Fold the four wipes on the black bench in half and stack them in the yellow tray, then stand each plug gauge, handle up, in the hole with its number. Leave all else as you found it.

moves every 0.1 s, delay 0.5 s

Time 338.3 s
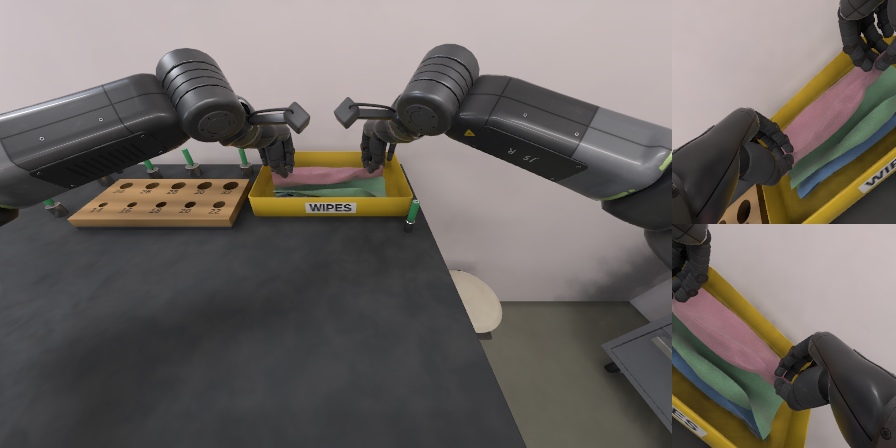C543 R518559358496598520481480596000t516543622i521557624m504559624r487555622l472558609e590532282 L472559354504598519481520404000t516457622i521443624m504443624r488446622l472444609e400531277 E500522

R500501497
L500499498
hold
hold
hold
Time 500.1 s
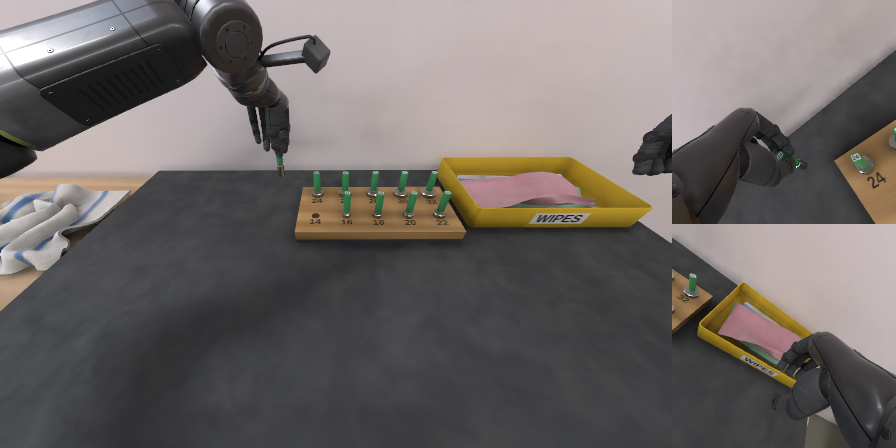C543 R603536312500600500505500600031t515524624i521570625m504570625r487571622l472572609e631536234 L472547355495600506492505400004t516462624i521445625m504442625r487448622l472446609e412520280 E500522

L516500478
L517502479500503499500
L517502480
L517502480500503500500
L516502481
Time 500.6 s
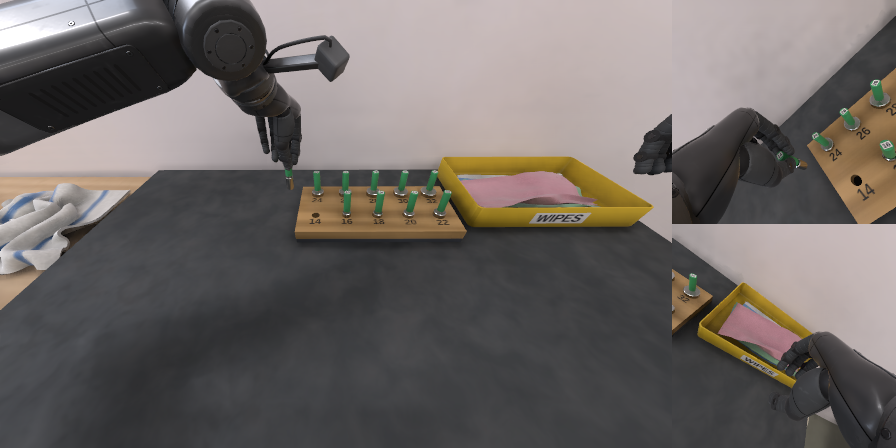C543 R603536312500600500505500600031t515524624i521570625m504570625r487571622l472572609e631536234 L479546342496600506485505401004t516462624i521445625m504442625r487448622l472446609e409517278 E500522

L512503486499502500500
L506505491
L503507495
L502507495e500500500
hold
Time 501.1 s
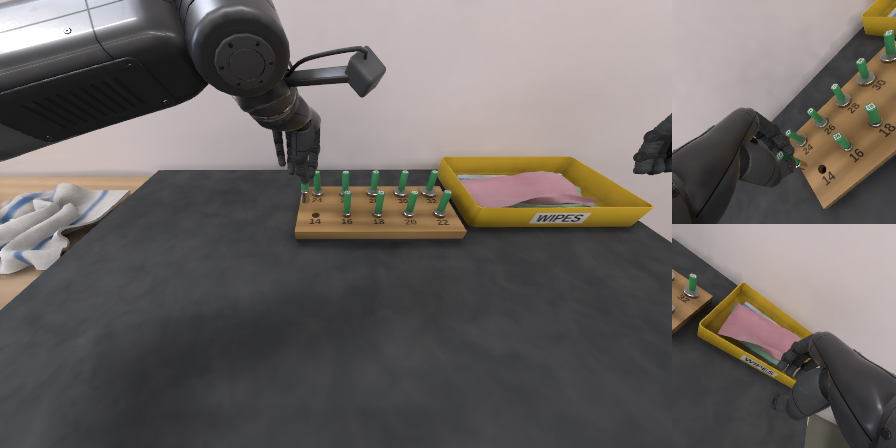C543 R603536312500600500505500600031t515524624i521570625m504570625r487571622l472572609e631536235 L487548333496600506481505402004t516462624i521445625m504442625r487448622l472446609e411517278 E500522

L500500498t499495499i499503499m500505499
hold
hold
Lt500493498i500503499m501505498r500502500l500501500
L499499499501500499500
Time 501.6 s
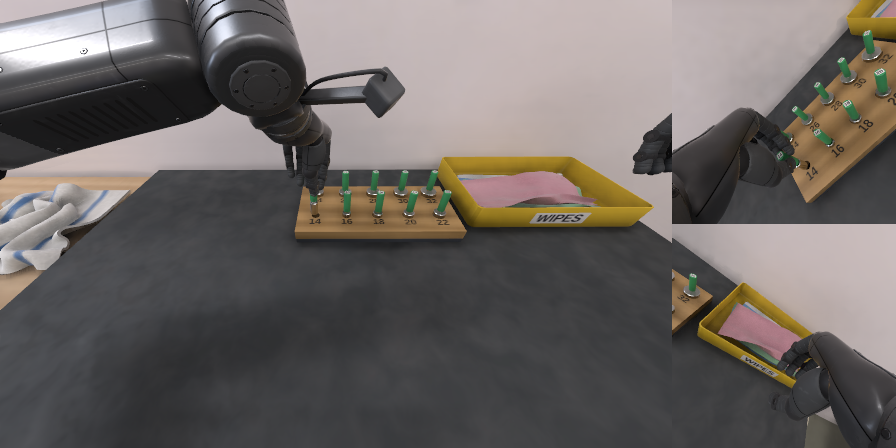C543 R603536312500600500505500600031t515524624i521570625m504570625r487571622l472572609e631536235 L490551330496600505480505402004t516462624i521445625m504442625r487448622l472446609e412517279 E500522

L499500499
L499501500502500499500
L498501500502500499500
L498501499
L498500499
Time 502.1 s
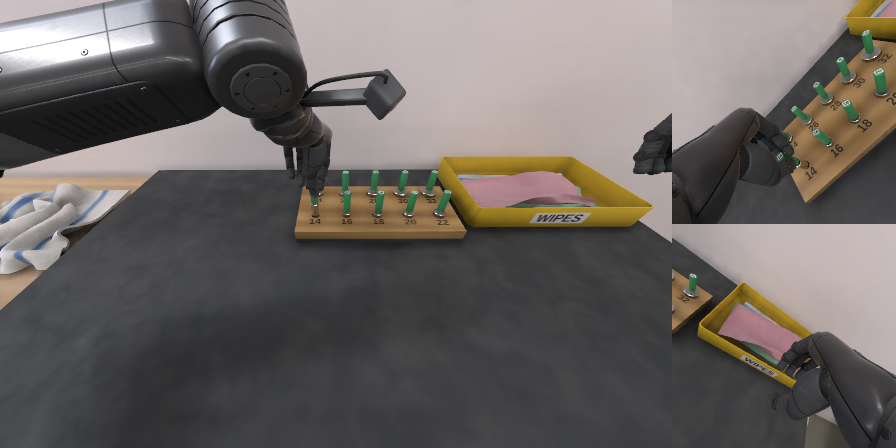C543 R603536312500600500505500600031t515524624i521570625m504570625r487571622l472572609e631536235 L491551330496600505480505402004t516463624i521446625m504443626r487449622l472447609e412517279 E500522

L499499499500500499500
hold
hold
hold
hold
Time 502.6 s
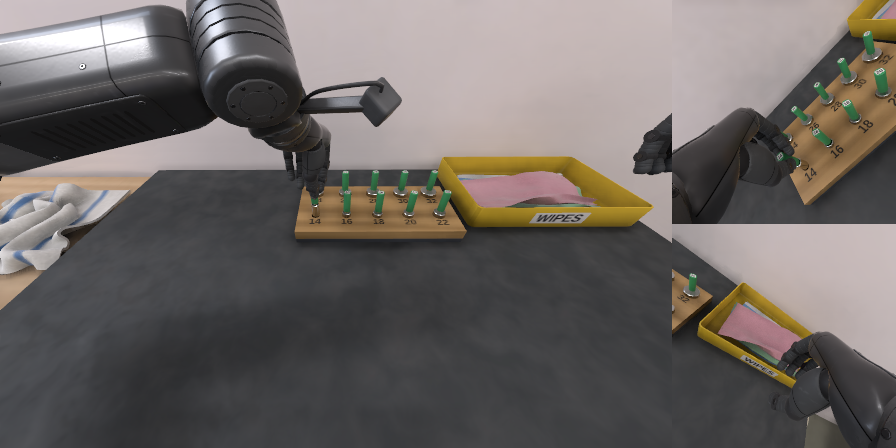C543 R603536312500600500505500600031t515524624i521570625m504570625r487571622l472572609e631536235 L490552330498600508480507402003t516463624i521446625m504443626r487450622l472447609e411517279 E500522

L498498499
hold
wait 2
L499499499
L499500499
L499501499
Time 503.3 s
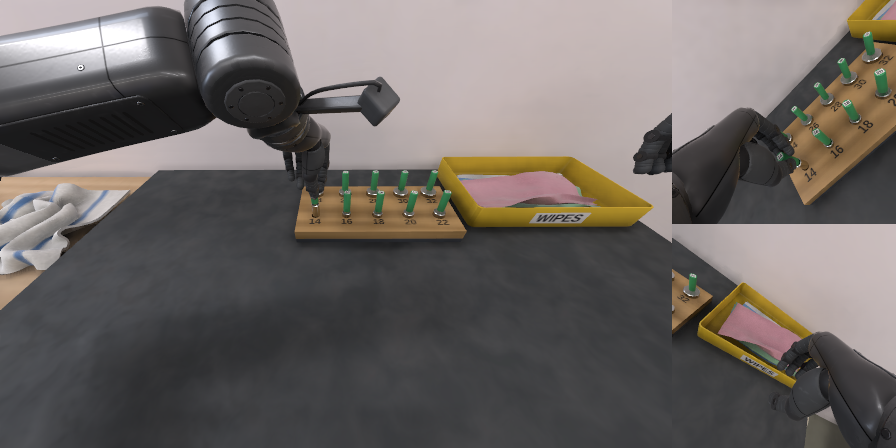C543 R603536312500600500505500600031t515524624i521570625m504570625r487571622l472572609e631536235 L490552330499600508480507402003t516463624i521446625m504443626r487450622l472447609e410518278 E500522

L499502499
L499502499
L499502499
hold
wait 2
L499500499
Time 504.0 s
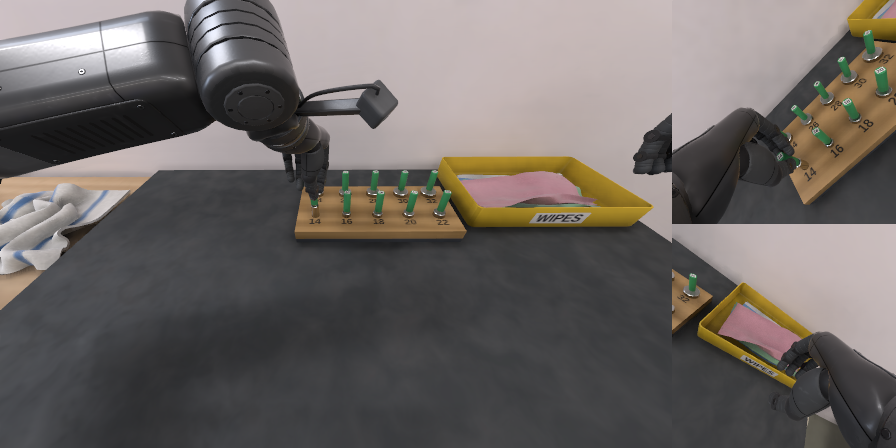C543 R603536312500600500505500600031t515524624i521570625m504570625r487571622l472572609e631536235 L490553330499600508480507402003t516463624i521446625m504443626r487450622l472447609e410518279 E500522

L499501499
L499503499
L499503498
L499504498
L499503499
L499503499
